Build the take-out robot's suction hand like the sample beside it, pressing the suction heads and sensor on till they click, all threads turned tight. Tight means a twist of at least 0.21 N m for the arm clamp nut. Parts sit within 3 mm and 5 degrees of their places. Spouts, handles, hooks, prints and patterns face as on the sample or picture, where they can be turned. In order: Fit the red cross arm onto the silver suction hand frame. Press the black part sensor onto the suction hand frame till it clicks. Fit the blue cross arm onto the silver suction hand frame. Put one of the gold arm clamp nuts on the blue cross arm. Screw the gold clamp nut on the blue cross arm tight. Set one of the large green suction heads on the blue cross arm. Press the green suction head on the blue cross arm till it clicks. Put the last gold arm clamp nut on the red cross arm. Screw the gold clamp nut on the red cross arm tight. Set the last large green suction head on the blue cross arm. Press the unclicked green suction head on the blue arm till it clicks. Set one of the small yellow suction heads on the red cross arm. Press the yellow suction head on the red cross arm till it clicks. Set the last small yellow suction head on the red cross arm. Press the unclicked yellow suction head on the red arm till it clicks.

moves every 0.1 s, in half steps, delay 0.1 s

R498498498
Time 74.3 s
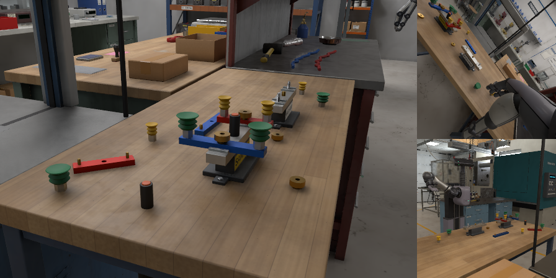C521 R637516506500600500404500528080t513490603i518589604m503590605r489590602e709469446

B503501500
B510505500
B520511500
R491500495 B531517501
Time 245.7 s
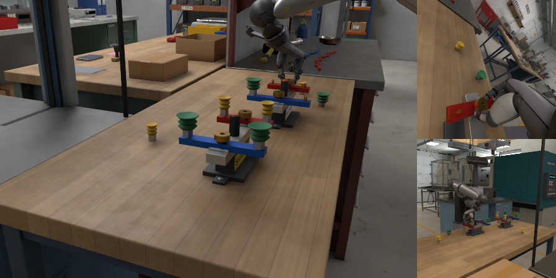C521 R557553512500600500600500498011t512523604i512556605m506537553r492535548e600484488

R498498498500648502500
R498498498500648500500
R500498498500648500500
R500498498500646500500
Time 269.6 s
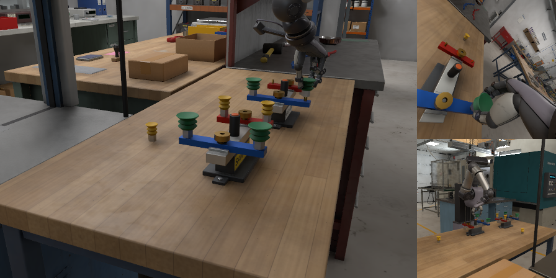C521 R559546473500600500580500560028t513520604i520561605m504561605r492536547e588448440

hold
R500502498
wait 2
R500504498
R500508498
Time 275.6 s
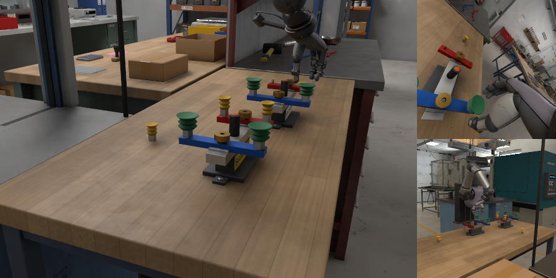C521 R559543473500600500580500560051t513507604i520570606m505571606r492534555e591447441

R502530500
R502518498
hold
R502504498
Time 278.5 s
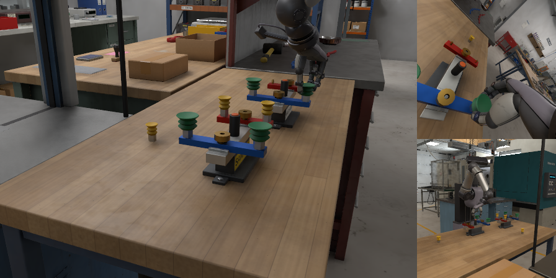C521 R559548474500600500575500566030t514517605i520560605m505561606r492535548e589448440

Rr500501499
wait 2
R499496496t499506499i500496499m500496499
R499498496t501500500i500499500m500499500
Rt500498500i500502500m500502500
Rt500497500i500503500m500503500
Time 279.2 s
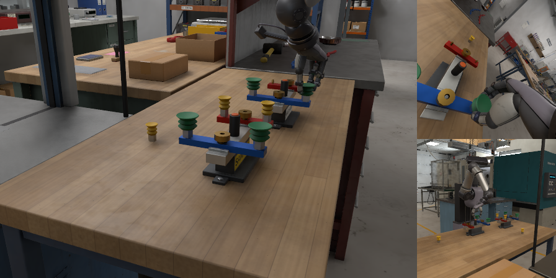C521 R559548473500600500575500566032t514516605i520561606m505561606r492536547e589448440

Rt500496500i500504500m500504500
Rt499494500i500507500m500506500r500499502
Rt499496500i500505500r500499504
Rr500499505
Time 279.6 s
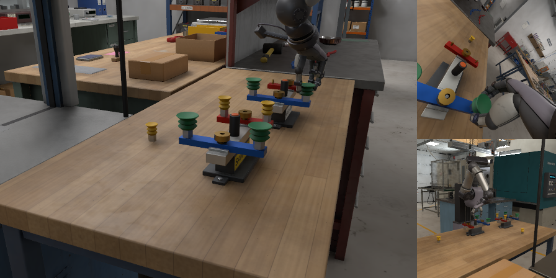C521 R559548473500600500575500567042t514512605i520567606m505567606r492536548e589448440

Rm500501500r500499505
Rm500500499r500499504
Rr500499504
hold
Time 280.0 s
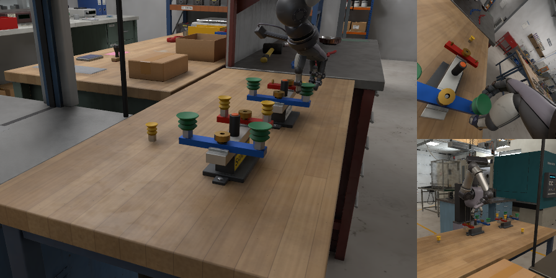C521 R559548473500600500575500566045t513510605i520569606m505568605r492534554e589448440

R500488498
R500470498500498500500
R489454496500490500500
R472444491500476500500
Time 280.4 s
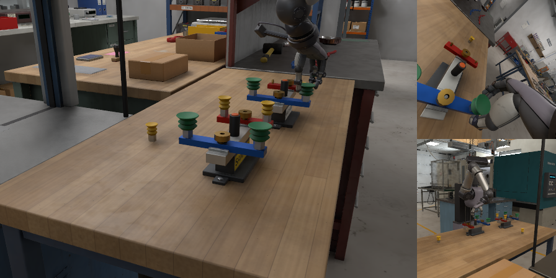C521 R559544473500600500574500568045t513510605i520569606m505569605r492534555e591446440

R449446486500464500500e517488483
R428460480502456500500
R413476476502454500500
R405492476500452500500
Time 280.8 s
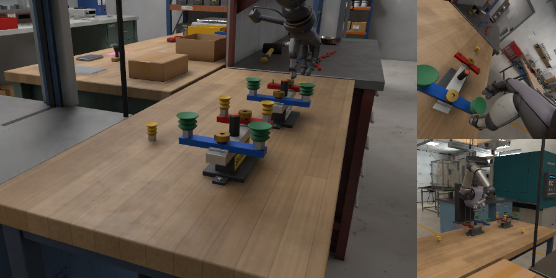C521 R551538471500600500560500580045t513510605i520569606m505569605r492534555e592445437

R401504476500452502500
R401512476500450502500
R400516475500450502500e452526494
R402518474500450500500e452528494
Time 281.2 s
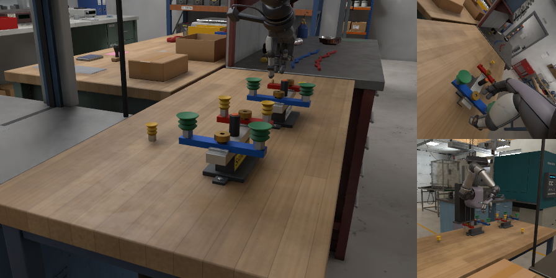C521 R534539467500600500534500594045t513510605i520569606m505569605r492534555e585449437

R402520474500450500500e453530496
R403520476500450500500e453530500
R403522476500450502500
R403522476500450502500
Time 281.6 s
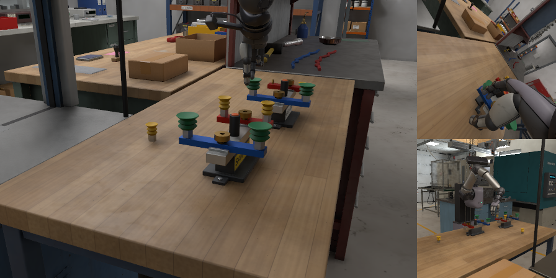C521 R520542464501600500510500599045t513510605i520569606m505569605r492534555e578454437

R404522474500450502500
R404520474500450502500
R405520476500450502500
R403522476500452500500
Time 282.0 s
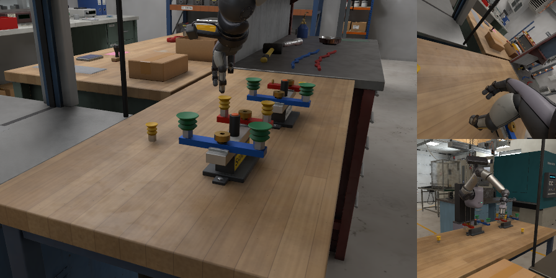C521 R502546460500600500479500598045t513510605i520569606m505569605r492534555e571460438

R403524478500452500500e456550505
R405524478500452500500
R411524477500454502500
R419524477500462502500
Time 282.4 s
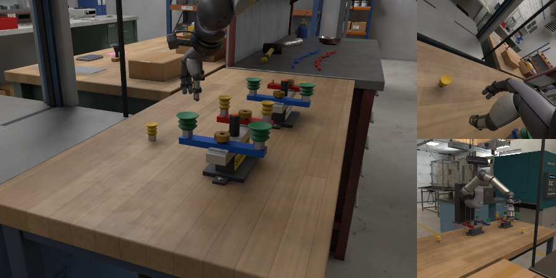C521 R487550456501600500455500589045t513510605i520569606m505569605r492534555e564468439

R432524483500474502500
R447524487
R466522490
R481514493
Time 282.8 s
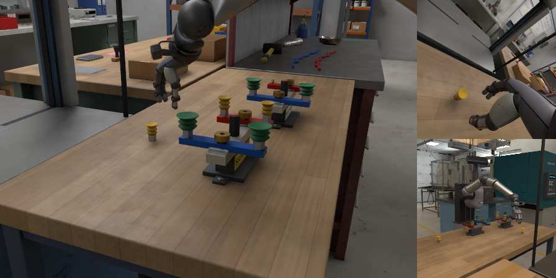C521 R477554454500600500445500583045t513510605i520569606m505569605r492534555e559476440

hold
hold
R502498498
hold
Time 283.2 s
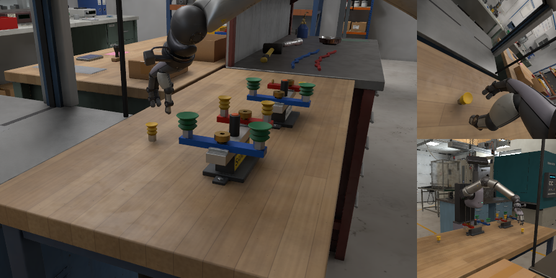C521 R476555454500600500445500583045t513510605i520569606m505569605r492534555e558478439

hold
hold
hold
R504498499
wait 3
R490504500
R478514500
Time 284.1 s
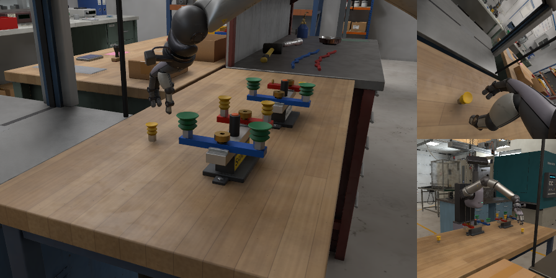C521 R476555454500600500445500583045t513510605i520569606m505569605r492534555e558478440

R469532499
R467546500
R475552498
R486550498
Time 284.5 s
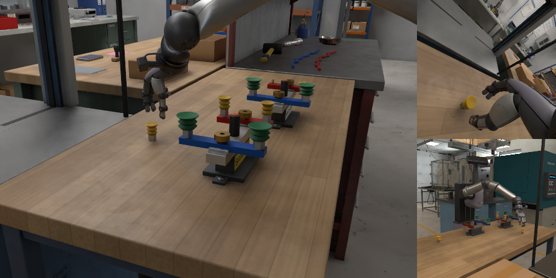C521 R471561454500600500445500583045t513510605i520569606m505569605r492534555e554486439

R495542497
R500532498
hold
hold
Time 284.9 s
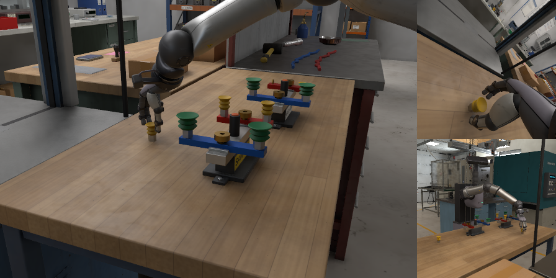C521 R470567454500600500445500583045t513510605i520569606m505569605r492534555e552491438

R502502498
hold
hold
hold
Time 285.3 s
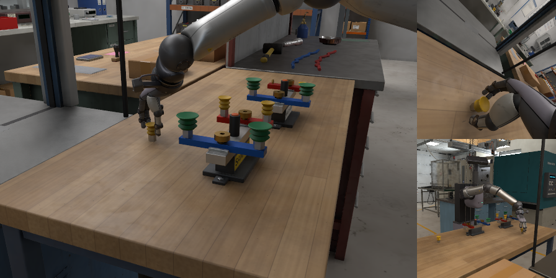C521 R470568454500600500445500583045t513510605i520569606m505569605r492534555e552491438

Rt500508500i500492500m500492500
R502500500500498500500t500512500i500488500m500488500
Ri500488500m500488500
Rt500511500i500487500m500488500
Rt500509500i500493500m500495500
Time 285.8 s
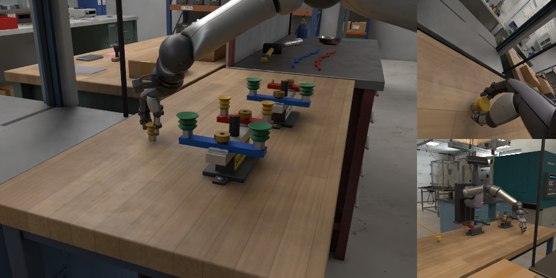C521 R470568454500600500444500583024t513521605i520557606m505557605r492534555e552491439

Rt500499500i500497499m500495500
Rt501510497i499494498m500496498r500500499
Rt502520493i498489496m499491496r500500497
Rt503530488i498486495m499489494
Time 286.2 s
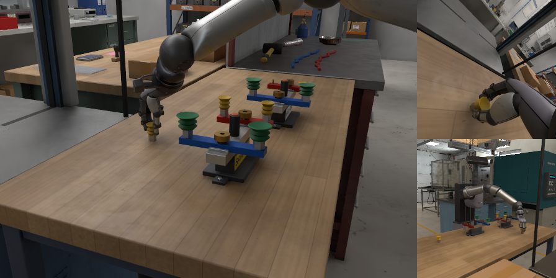C521 R470568454500600500444500583019t513522605i520553606m505553605r492534555e552491439

Rt503528488
Rt503528488i497484494m500487494r500500498
Rr500500498
R502494498t502527489r500500498
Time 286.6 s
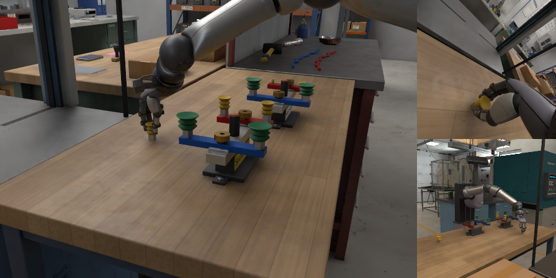C521 R470568454500600500444500583016t513524604i520553606m505553605r492534552e552491439

R504478501
R511458506500502500500r500500498
R535438524500506500500e527434514
R560428544500508500500e543410523
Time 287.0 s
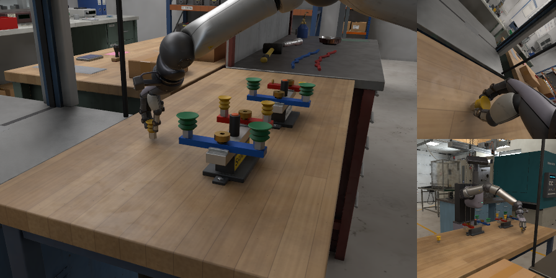C521 R472563455500600500445500583016t513524604i520553606m506553605r492534550e554487440

R584428565500510500500r500501498
R601434578500512500500
R610444587500514500500
R615450588500514500500
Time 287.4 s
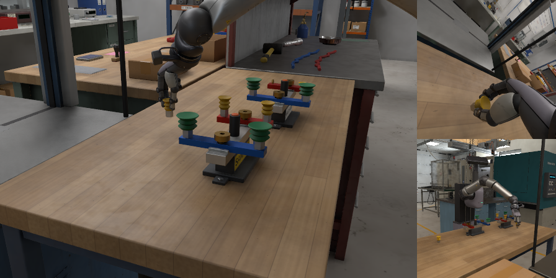C521 R484554465500600500449500586016t513524604i520553606m506553605r492535548e564471446

R617454590500514500500r500501499e582426541
R616456588500514500500e583436536
R617458590500514498500e585444536
R616458588500514498500
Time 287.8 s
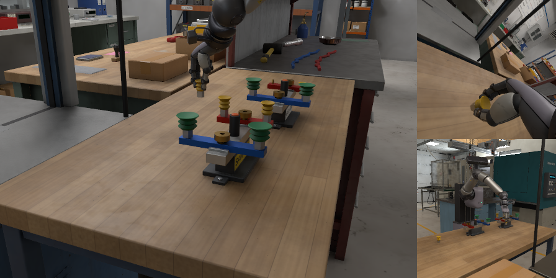C521 R504546482499600500457500590016t513524604i520553606m506553605r492536547e577460452

R617458590500514498500
R617460590500514500500
R617462590500514500500
R616464588500514500500e595476530
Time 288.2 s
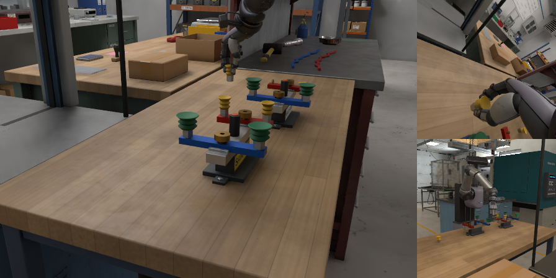C521 R522539497499600500464500593016t513524604i520553606m506553605r492536547e593454459

R616470588500514498500e590484527
R614482586500514498500
R600504576
R582524563502508500500
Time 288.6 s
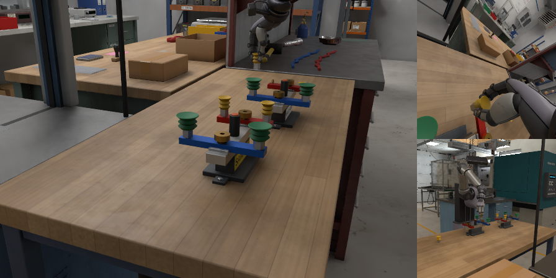C521 R538536510499600500470500595016t513524604i520553606m506553605r492536547e606452463

R554538541
R530540521
R514532508
hold
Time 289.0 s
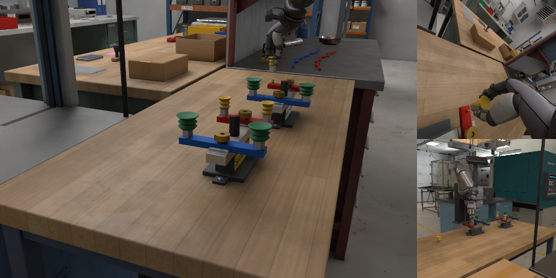C521 R547542517499600500472500596016t513524604i520553606m506553605r492536547e607453465

hold
hold
hold
hold
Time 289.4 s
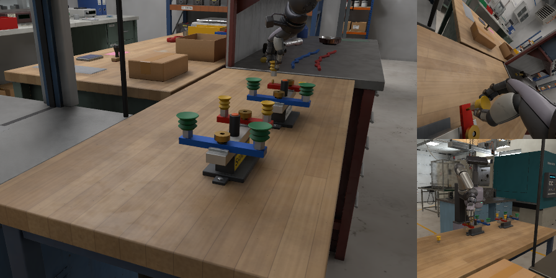C521 R547543517500600500472499596016t513524604i520553606m506553605r492536547e607453466

hold
R498498498
hold
R497498496
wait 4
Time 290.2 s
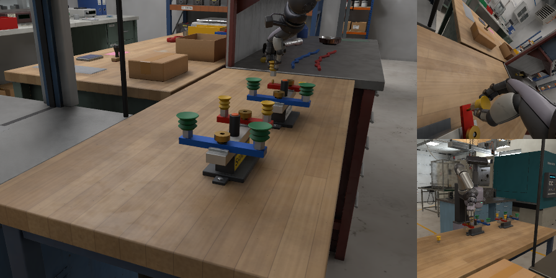C521 R547543517500600500472500596016t513524604i520553606m506553605r492536547e606453466

R501502496500494500500
R501506494500490500500
R501508494
R501508496
R502510498
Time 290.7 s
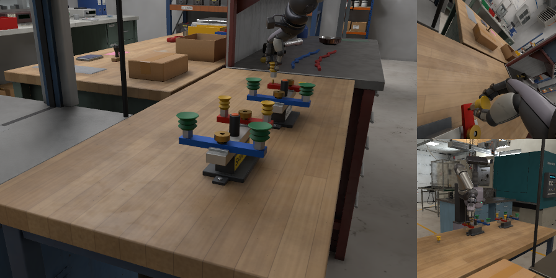C521 R547544516499600500468500595016t513524604i520553606m506553605r492536547e607453466

R500510498500498500500
R500510498
R500510498
hold
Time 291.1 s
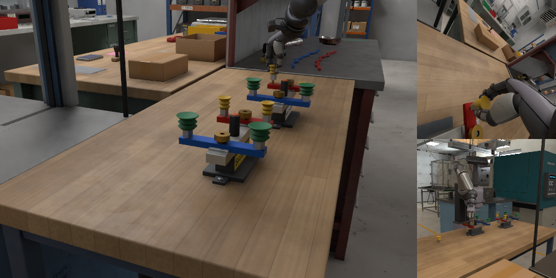C521 R547546516499600500467500595016t513524604i520553606m506553605r492536547e606454466

hold
hold
hold
R500504498
R500508498
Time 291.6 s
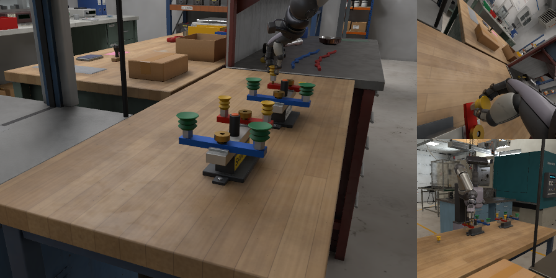C521 R547547516499600500467499595016t513524604i520553606m506553605r492536547e606454467

R500514498
R502518498
R502520498
R502520498
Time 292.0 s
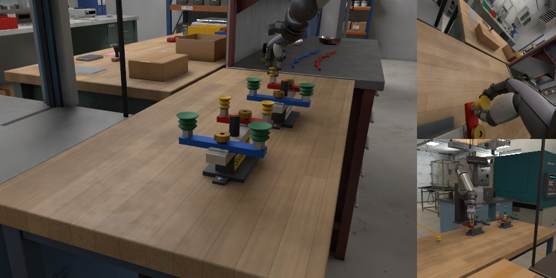C521 R547548516499600501467499595016t513524604i520553605m506553605r492536547e605454467

R502522498e484506499
hold
hold
hold
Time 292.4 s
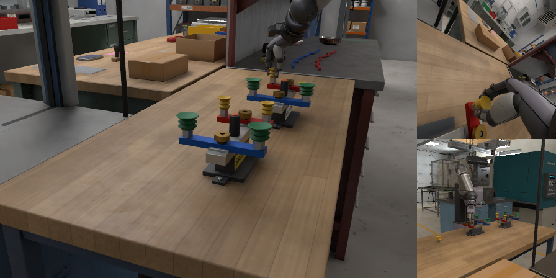C521 R547548516499600501467498594016t513524604i520553605m506553604r492536547e604454466

hold
R502508500t501514496i499492498m499493498
R500500500t500501500i500499500m500499500
R500498500t500499500i500501500m500501500
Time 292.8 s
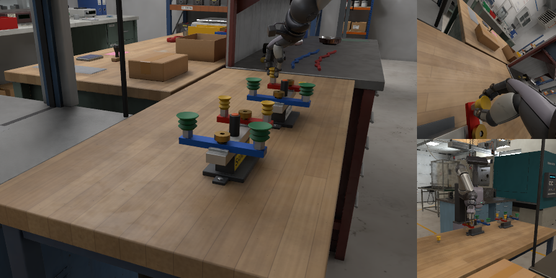C521 R547548516499600501467499594017t513523604i520553606m505553604r492536547e604454466

Rt500498500i500503500m501503500
R500496498t500497500i500504500m500504500
R499494496t500493499i500509499m500509500r500499502
R499486496t500485500i500516500m500516501r500499504
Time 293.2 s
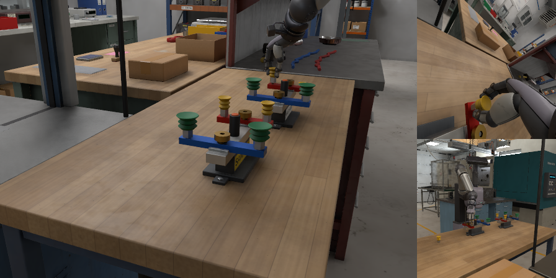C521 R547548517500600500467500595026t513519604i520558606m505558605r492536547e604454466

R502478498t500487500r500499504
R502464498r500499505
R503452493t500497500r500499505
R505456483e518478477
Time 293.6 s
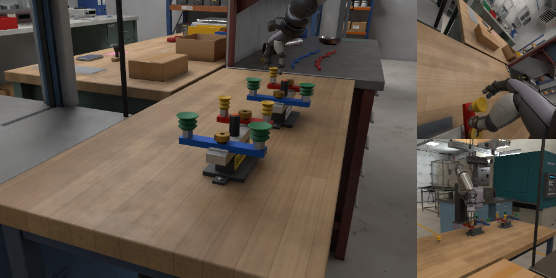C521 R547543516499600500468500595052t513507605i520572606m506571605r492534553e608453465

R509470468500500498500e499472460
R511488460r500500501e481470447
R511498458e472474442
R508508466e472482456
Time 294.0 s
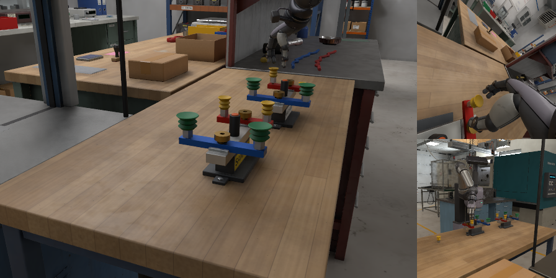C521 R549540511500600500467500595052t513507605i520572606m506571605r492534555e606449458

R506514479e475492472
R504518489e478498488
R501520496e477502494
R500520498e475504496
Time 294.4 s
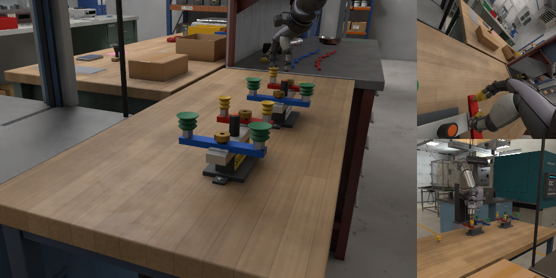C521 R549543509500600500468500595052t513507605i520572606m505571605r492534555e602448454

R499524496e473506497
R500528498e471508499
R500534498i500499500e474510500
Re480510503
